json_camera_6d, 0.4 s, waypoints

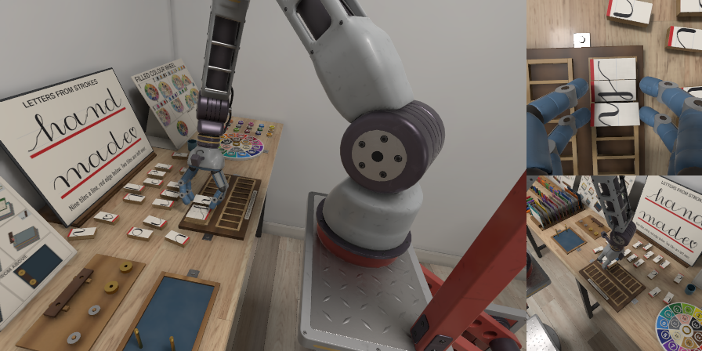R -168 67 740, -15 97 20, -98 -17 9, 53, tips 18 -34 146, 18 35 147, -18 35 147, -18 -35 147. Base. Camera 521, 9 -84 -54
{"arm": {"position": [-0.168, 0.067, 0.740], "rotation": [-0.119, 0.187, -0.975, -0.981, -0.172, 0.087], "gripper": 0.053, "thumb": [0.018, -0.034, 0.146], "index": [0.018, 0.035, 0.147], "middle": [-0.018, 0.035, 0.147], "ring": [-0.018, -0.035, 0.147]}, "base": [0.000, 0.000, 0.000]}

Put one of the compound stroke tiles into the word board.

{"arm": {"position": [-0.165, 0.056, 0.740], "rotation": [-0.038, -0.072, -0.997, -0.976, -0.210, 0.053], "gripper": 0.053, "thumb": [0.018, -0.035, 0.146], "index": [0.018, 0.035, 0.147], "middle": [-0.018, 0.034, 0.146], "ring": [-0.018, -0.033, 0.147]}, "base": [0.000, 0.001, 0.000]}
